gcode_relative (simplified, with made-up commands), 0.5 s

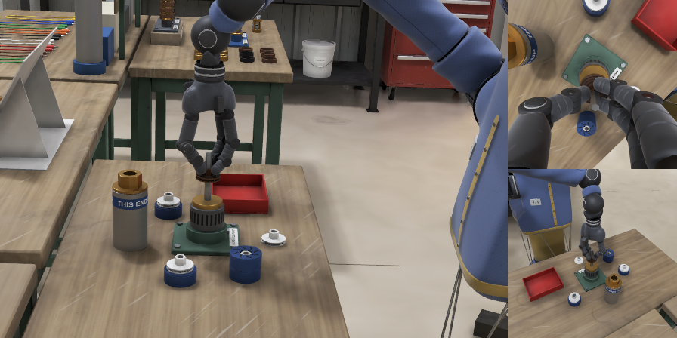R 713 122 173, 0 0 -100, -79 -61 0, 3, tips 0 -14 176, 15 11 178, -15 13 178. Camera 491 1727 750, 7 -94 -34, -99 -9 5

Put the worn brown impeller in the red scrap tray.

G91 G1 X-0.1 Y-0.1 Z48.7 A0.0 B0.0 C0.0 S0.0
